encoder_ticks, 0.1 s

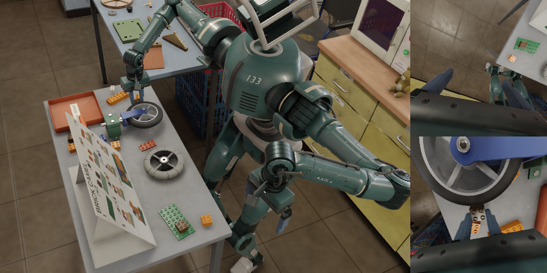R joints 81 100 -108 122 -103 67 -59, 271 -444 44, 0 -1 -100, 99 -12 0, 30. L joints 129 86 -107 123 105 -107 39, 321 372 278, 0 0 -100, 0 -100 0, 110. Torso joints 418. Base. Camera 811 729 1129, -43 -55 -71, -82 57 5
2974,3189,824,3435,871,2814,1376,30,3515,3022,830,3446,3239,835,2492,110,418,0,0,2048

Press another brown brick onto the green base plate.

2996,3120,868,3357,924,2862,1459,20,3515,3022,830,3446,3239,835,2492,110,418,0,0,2048
